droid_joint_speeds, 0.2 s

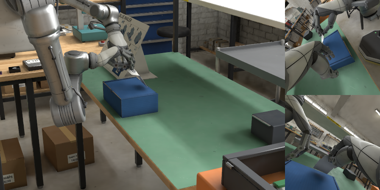R joints 12 -3 -70 90 -76 -78 89, 489 127 959, 77 0 -64, 64 -11 76, 0, tips 18 47 133, 25 57 135, 6 59 134, -11 50 130. L joints 38 75 -60 123 86 -47 -32, 484 282 917, -1 9 -100, -15 98 9, 49, tips 13 -18 134, 25 -84 135, 6 -84 135, -12 -85 132. Torso joints 823. Base. Camera -109 -1514 1477, 35 87 -35, 93 -37 -2

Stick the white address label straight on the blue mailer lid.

[0.00, 0.09, -0.04, 0.10, 0.08, 0.13, -0.06, 1.00, 0.000, 0.000, 0.000, 0.000, 0.000, 0.000, 0.000, 0.000, 0.000, 0.000, 0.000, 0.000, 0.00, 0.00, 0.00, 0.00, 0.00, 0.00, 0.00, 0.52, 0.000, 0.000, 0.000, 0.000, 0.000, 0.000, 0.000, 0.000, 0.000, 0.000, 0.000, 0.000, 0.000, 0.000, 0.000, 0.00]
